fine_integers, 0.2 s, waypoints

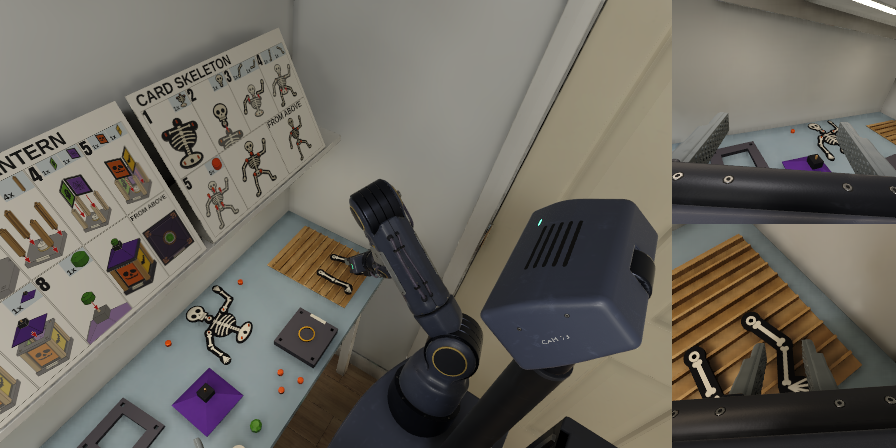R 445 -440 45, 61 -32 -72, -46 -89 0, 36. L 360 306 246, 92 -39 -7, -38 -92 6, 110. Base. Camera 68 346 1053, 36 -61 -70, -81 -58 10
44492,-44028,4454,26751,-6556,10809,3576,36039,30641,24645,20657,-3510,19004,11000,0,0,0

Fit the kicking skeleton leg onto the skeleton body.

44481,-44002,2775,26776,-6529,10782,3576,36056,30678,24669,20652,-3516,19012,11000,-11,107,-1
